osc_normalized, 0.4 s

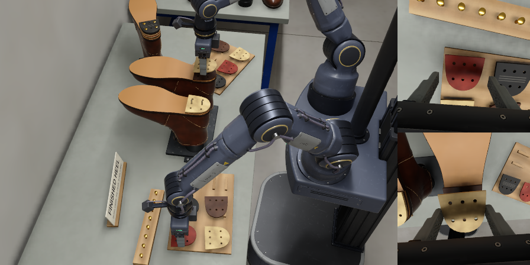R 490 -49 261, 0 0 -100, 13 -99 0, 70. L 424 444 58, 0 0 -100, 25 -97 0, 82. Base. Camera 211 971 1189, 18 -61 -77, -96 -27 -1

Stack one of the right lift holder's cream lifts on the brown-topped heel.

[-0.001, -0.005, -0.010, 0.000, 0.000, 0.000, -0.09, -0.006, -0.006, -0.024, 0.000, 0.000, 0.000, -0.48, 0.000, 0.000, 0.000]
